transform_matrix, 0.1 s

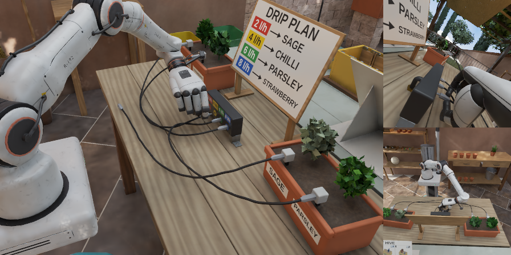R 590 256 41, 9 -38 -92, -5 -93 37, 0, tips 24 50 154, 26 80 156, 9 64 89, -14 60 80, -31 60 73. Base. Camera 210 -583 683, 30 75 -59, 93 -38 0
matrix: 0.995 -0.054 0.087 0.590 -0.017 -0.927 -0.375 0.256 0.101 0.372 -0.923 0.041; gripper: 0.000; thumb: 0.024 0.050 0.154; index: 0.026 0.080 0.156; middle: 0.009 0.064 0.089; ring: -0.014 0.060 0.080; little: -0.031 0.060 0.073
base: 0.000 0.000 0.000

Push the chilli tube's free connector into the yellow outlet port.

matrix: 0.995 -0.060 0.082 0.599 -0.024 -0.926 -0.377 0.256 0.099 0.373 -0.922 0.041; thumb: 0.025 0.060 0.150; index: 0.027 0.071 0.152; ring: -0.015 0.060 0.080; little: -0.031 0.059 0.073
